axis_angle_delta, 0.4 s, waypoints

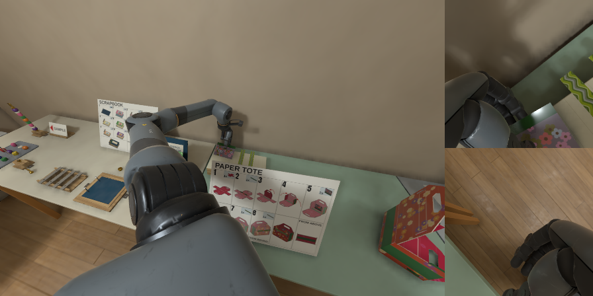R 454 -221 175, 42 62 -66, -26 -62 -75, 28, tips 17 25 124, 26 69 124, 6 69 125, -13 40 67. L 372 632 104, -25 -29 -93, -60 -71 38, 24, tips 17 -25 124, 25 -66 125, 6 -66 125, -13 -40 67. Base. Head 65 43. Camera 85 75 661, 31 66 -68, 91 -42 0

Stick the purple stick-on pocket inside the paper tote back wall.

right position: 0.0 0.0 0.0; gripper: 2.8; thumb: 0.0 0.1 -0.1; index: 0.0 0.0 0.0; middle: 0.0 0.0 0.0; ring: 0.0 0.0 0.0
left position: -0.2 -0.1 0.7; gripper: 0.9; thumb: -0.1 -0.8 0.0; index: -0.1 0.8 0.0; middle: 0.0 0.8 0.0; ring: 0.0 0.0 0.0
base: 0.0 0.0 0.0
head: -0.1 0.0
